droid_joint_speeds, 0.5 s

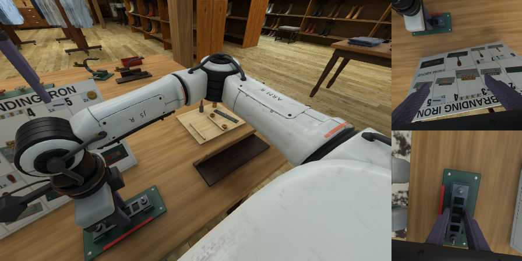R joints 94 8 -92 105 -86 87 9, 345 34 38, -1 0 -100, 100 -5 -1, 33. L joints 120 11 -99 45 113 -108 36, 560 130 280, 0 0 -100, 0 100 0, 128. Torso joints 243. Base. Head -36 43. Camera 138 -48 437, 60 -43 -68, -58 -81 0

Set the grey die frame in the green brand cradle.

[-0.01, 0.00, -0.01, 0.00, -0.01, 0.00, 0.00, 0.64, 0.00, 0.00, 0.00, -0.01, 0.00, 0.00, 0.00, 0.00, 0.000, 0.000, 0.000, 0.000, 0.00, 0.00]
